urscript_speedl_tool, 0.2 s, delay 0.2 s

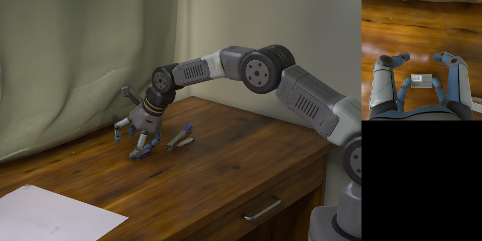R -129 599 1436, -44 84 31, 90 38 24, 68, tips 0 -40 123, 39 0 123, 0 41 123, -42 0 123. Camera 631, 0 35 94, 100 1 0

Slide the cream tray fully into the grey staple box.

speedl(in_tool([0.012, -0.066, 0.032, 0.22, 0.17, -0.02]), a=5)
rq_move(120)
set_thumb([0.000, 0.000, 0.000])
set_index([0.000, 0.000, 0.000])
set_middle([0.000, 0.000, 0.000])
set_ring([0.000, 0.000, 0.000])
